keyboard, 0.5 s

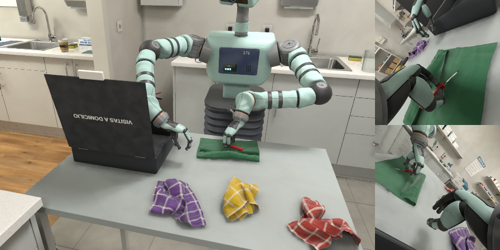R -11 531 930, 24 97 -9, 89 -26 -37, 22, tips 13 22 104, 18 57 105, 3 57 105. L 176 585 1023, 0 100 0, 60 0 80, 3, tips 15 -27 90, 15 -48 92, 5 -37 55. Base. Camera 598, 0 43 90, 100 -1 0

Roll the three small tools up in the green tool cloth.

L> r15 w2 x3
